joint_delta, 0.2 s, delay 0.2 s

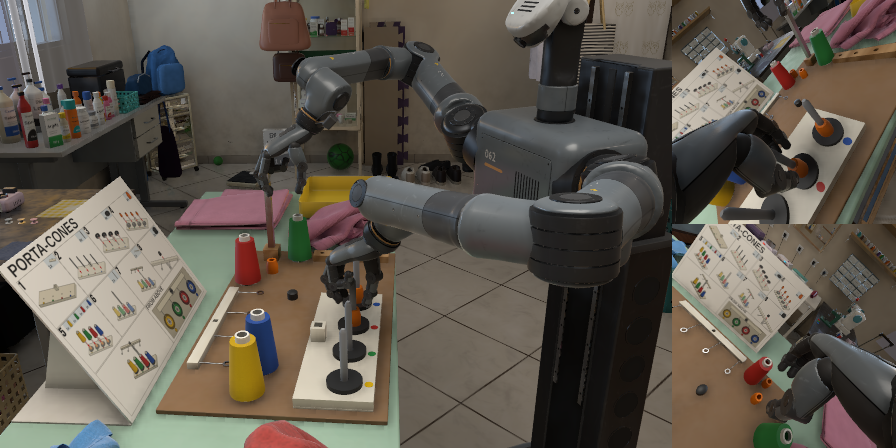R joints 60 115 -47 124 -92 65 -129, 472 -310 217, 1 0 -100, 96 -27 1, 45, tips 17 15 124, 26 76 125, 6 76 125, -13 40 67. L joints 84 61 -78 123 -110 51 -140, 420 -29 92, 2 0 -100, -66 75 -2, 33, tips 17 -22 124, 26 -71 124, 6 -72 125, -13 -42 61. Torso joints 559. Camera 749 888 623, -29 -88 -37, -95 32 -3

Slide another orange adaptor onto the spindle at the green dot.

R485450505506414569636494t500505500i500498500m500498500r500500501 L554595571519634568475501t500501500i500500500m500500500r500501505
